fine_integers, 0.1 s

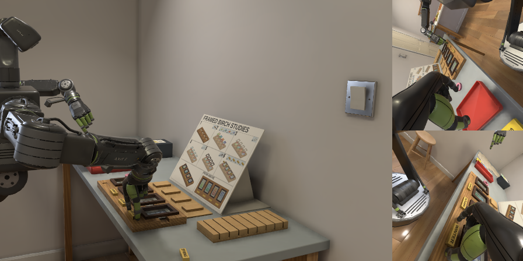R 324 -316 38, 6 1 -100, 0 100 1, 41, tips 15 8 124, 15 85 125, 6 44 72, -10 41 63, -22 39 57. L 315 336 164, 42 -4 -91, 9 100 0, 38, tips 15 -11 125, 15 -82 125, 6 -44 74, -10 -41 66, -21 -39 60. Base. Camera -1 -1382 461, 43 89 -16, 90 -44 3
32443,-31644,3795,-37,30849,157,4144,1493,789,12411,1532,8503,12525,635,4363,7184,-1038,4053,6312,-2193,3941,5661,31524,33561,16430,1155,27049,-260,3760,1527,-1057,12450,1512,-8245,12535,629,-4390,7441,-970,-4061,6629,-2140,-3916,5978,0,0,0

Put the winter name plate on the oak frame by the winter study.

32428,-31658,3698,-46,30853,190,4242,1521,637,12412,1523,8355,12548,635,4360,7343,-1038,4082,6530,-2137,3970,5803,31521,33532,16444,1154,27057,-264,3777,1527,-1078,12445,1508,-8263,12535,630,-4391,7451,-971,-4061,6633,-2110,-3932,5966,-2,11,1
